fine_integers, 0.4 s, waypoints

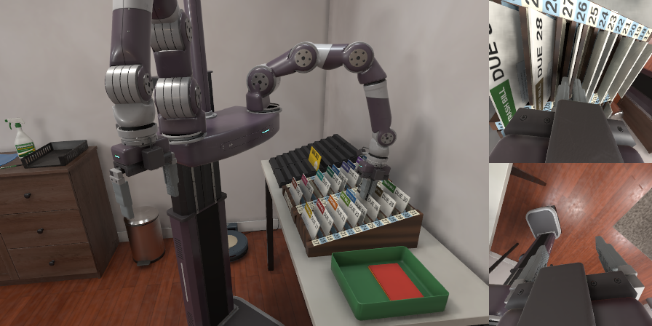R 215 -405 394, 0 0 -100, 0 -100 0, 94. L 410 317 146, -13 -13 -98, -71 -68 18, 11. Base. Camera 706 -679 671, -61 70 -37, 77 64 -5
21525,-40505,39392,31390,-8,30,9400,41041,31735,14601,27301,-11709,-998,1090,0,0,0

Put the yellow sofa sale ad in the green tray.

21531,-40507,39393,31396,-8,31,9400,39715,33788,18404,27306,-11703,-992,1990,-3,16,0
